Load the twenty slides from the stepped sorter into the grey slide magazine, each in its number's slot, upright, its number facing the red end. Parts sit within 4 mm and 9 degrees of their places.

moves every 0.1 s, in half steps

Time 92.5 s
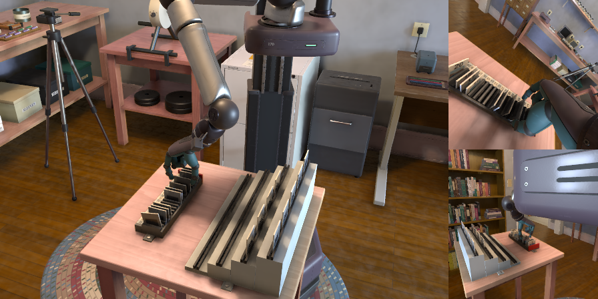C530 R475662492500600500406500534034t515514625i515579626m506545563r490543556l478542551e471552542

R541438491500470500500m500500501r500500501e499450506
R571422482500450500500m500499505r500498503l500500503
R596416478500432500500t500501500m500500506r500498506l501498505
R619420470500418500500t500501500m500500506r500499504l500499503
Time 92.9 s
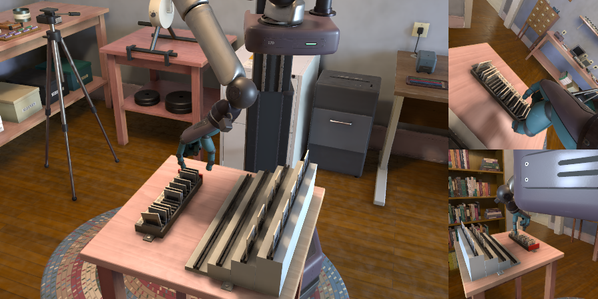C530 R487649489500600500400500503035t515513625i515580625m506545568r490541561l478540555e472542542

R631428467500408500500m500499505r500500502l501498504e529426484
R639448465500404500500m500499504r500500502l501499504e531446478
R639466465500402500500m500499504l501499503e530462476
R633484468500404500500r500500502l500500502e532474470
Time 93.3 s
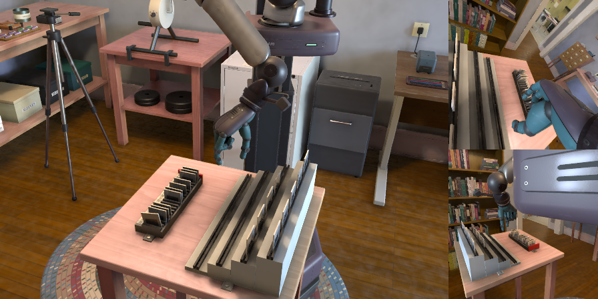C530 R511640482500600500414500448034t515513625i515580625m506544574r490541563l479539559e477532538

R626494469500410500500r500500502e530482469
R613500474500420500500r500500502e524490473
R599502477498430499500r500500502
R580502482498442499500
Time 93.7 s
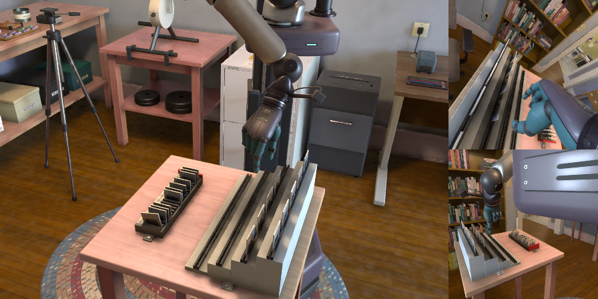C530 R530639477499600500448500415034t515513625i515580625m506544574r490541565l478539559e482530532

R563502485499454497500
R543504490501468498500
R527508494500480500500
R514512497
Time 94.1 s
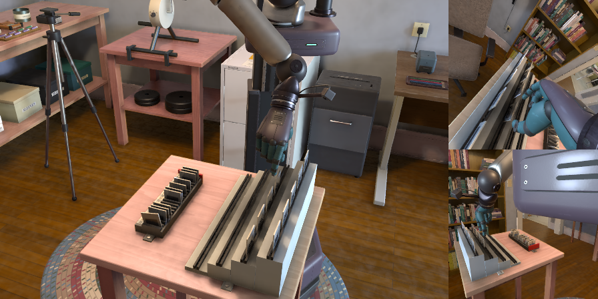C530 R537640475499600500465500406034t515513625i515580625m506544574r490541566l478539559e485530530

R506512501
hold
hold
hold
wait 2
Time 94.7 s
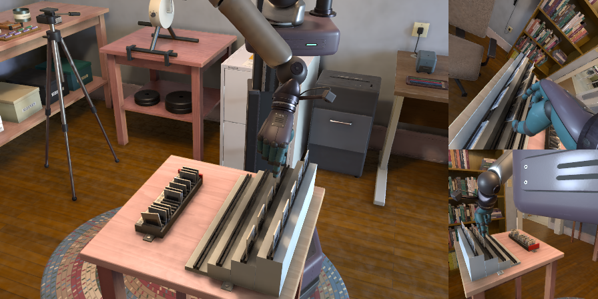C530 R538641475499600500465500406034t515513625i515580625m506544574r490541566l478539559e485531529

R499510502
R499520502e494518499
R499532502
R499538502
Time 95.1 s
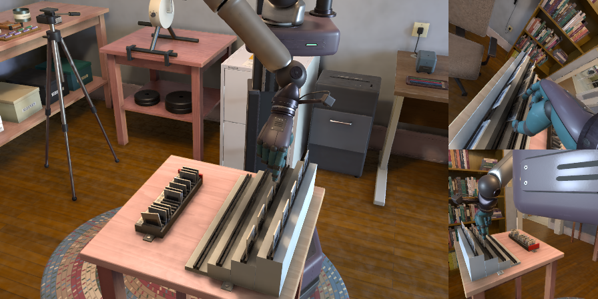C530 R537645475499600500465500406034t515513625i515580625m506544574r490541566l478539559e485534528

R499534502
R501526503t500505500i500495500
hold
Rt500505500i500495500
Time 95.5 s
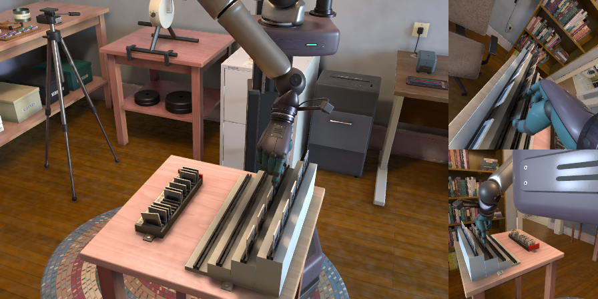C530 R538649475499600500465500406030t515516625i515578626m506544574r490541566l478539559e485538527

R499500502t500501500i500498500
Rt501506499i501493499m500500498r500500498l501500499
R499492502t500506499m500500497r500500497l501500497
R496486505500504500500t500507499i501492499m500500497
